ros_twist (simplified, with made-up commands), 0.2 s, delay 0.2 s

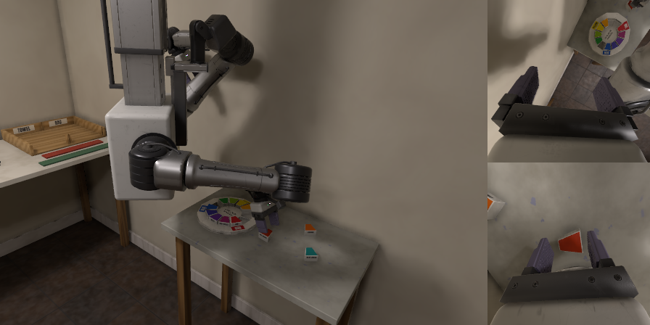R 420 -46 838, 25 -28 -93, -75 -66 0, 59. L 130 374 1297, 50 -4 -87, -39 -90 -18, 94. Base. Camera 181 -1030 1534, 12 91 -41, 99 -11 5

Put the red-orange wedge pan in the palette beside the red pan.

right_twist: {linear: {x: 0.003, y: 0.001, z: -0.031}, angular: {x: 0.00, y: 0.00, z: 0.00}}
right_gripper: {position: 0.038}
left_twist: {linear: {x: 0.000, y: 0.000, z: 0.000}, angular: {x: 0.00, y: 0.00, z: 0.00}}
left_gripper: {position: 0.094}
cmd_vel: {linear: {x: 0.000, y: 0.000}, angular: {z: 0.00}}
